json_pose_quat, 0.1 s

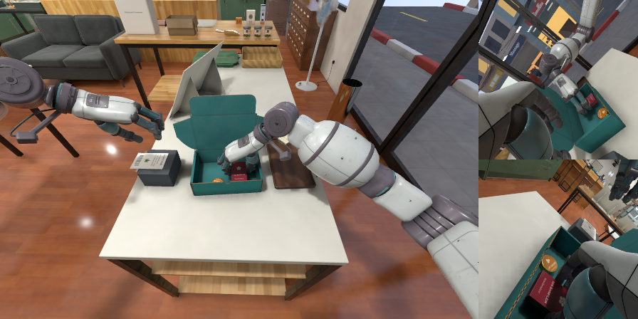R 658 -1 850, 15 1 -99, -6 100 0, 49, tips 21 24 153, 29 93 154, 6 93 154. L 638 263 1026, 34 -22 -91, -8 96 -26, 40, tips 22 -28 153, 30 -88 155, 6 -88 154. Base. Head 0 47. Camera 221 -1 1373, 68 0 -73, 0 -100 0
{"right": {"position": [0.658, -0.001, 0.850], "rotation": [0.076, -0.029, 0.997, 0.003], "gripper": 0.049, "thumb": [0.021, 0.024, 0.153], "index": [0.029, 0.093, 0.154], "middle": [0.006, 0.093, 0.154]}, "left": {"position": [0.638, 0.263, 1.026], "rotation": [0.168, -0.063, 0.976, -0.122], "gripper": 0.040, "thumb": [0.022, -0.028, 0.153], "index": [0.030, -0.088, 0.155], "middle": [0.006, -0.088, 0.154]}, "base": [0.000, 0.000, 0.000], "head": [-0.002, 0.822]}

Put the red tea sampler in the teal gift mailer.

{"right": {"position": [0.659, -0.001, 0.834], "rotation": [0.079, -0.028, 0.996, 0.005], "gripper": 0.033, "thumb": [0.022, 0.044, 0.149], "index": [0.029, 0.080, 0.152], "middle": [0.006, 0.085, 0.152]}, "left": {"gripper": 0.039}, "head": [-0.004, 0.821]}
